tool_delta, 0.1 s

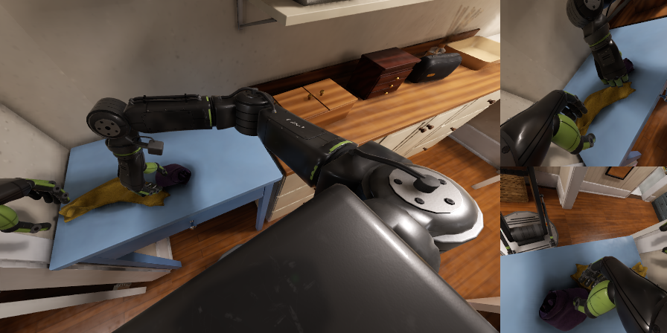R -274 451 241, 16 92 36, -39 39 -83, 29, tips 15 24 124, 21 69 126, 4 68 125, -12 69 122, -28 70 110. L -427 356 113, 0 100 0, -1 0 -100, 41, tips 15 -19 124, 21 -75 125, 4 -74 125, -13 -75 122, -28 -77 109. Base. Camera 641, 0 84 55, 100 0 0

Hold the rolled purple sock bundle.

R500474491472501500499t500500500i500500500m500500500r500500500l500500500 L500500500500500500500t500501500i500500500m500500500r500500500
